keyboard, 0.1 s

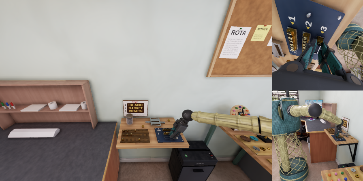R 316 678 557, -37 93 -1, 1 -1 -100, 17. Base. Camera 727, 0 41 91, 100 0 0

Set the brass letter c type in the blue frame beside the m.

> f2 x8
